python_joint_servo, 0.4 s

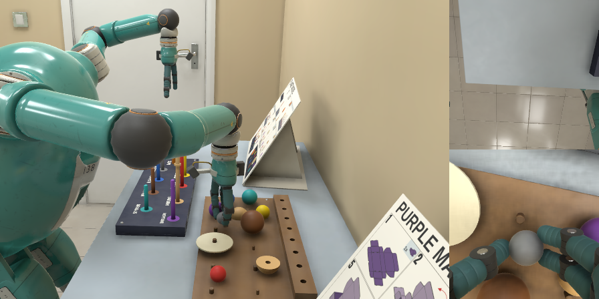R joints 98 57 -75 106 87 -84 -34, 483 -134 35, 1 -1 -100, -25 97 -1, 22, tips 0 -20 145, 12 19 146, -12 19 146. L joints 133 132 -93 126 -71 104 -67, 283 460 216, 0 0 -100, 0 -100 0, 126, tips 0 75 145, 12 -74 147, -12 -74 147. Torso joints 418. Base. Camera 482 -1042 508, 0 95 -32, 100 1 3
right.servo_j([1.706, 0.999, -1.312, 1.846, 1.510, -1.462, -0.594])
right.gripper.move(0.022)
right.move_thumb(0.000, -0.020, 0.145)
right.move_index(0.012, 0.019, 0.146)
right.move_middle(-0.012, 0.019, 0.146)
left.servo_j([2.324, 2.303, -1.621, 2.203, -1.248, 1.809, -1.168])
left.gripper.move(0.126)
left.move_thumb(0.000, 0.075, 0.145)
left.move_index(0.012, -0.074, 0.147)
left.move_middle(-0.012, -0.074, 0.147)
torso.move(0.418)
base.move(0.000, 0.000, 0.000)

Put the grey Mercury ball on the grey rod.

right.servo_j([1.841, 1.050, -1.257, 1.857, 1.658, -1.564, -0.620])
right.gripper.move(0.007)
right.move_thumb(0.000, -0.011, 0.142)
right.move_index(0.012, 0.012, 0.144)
right.move_middle(-0.012, 0.013, 0.144)
left.servo_j([2.326, 2.303, -1.617, 2.203, -1.246, 1.812, -1.167])
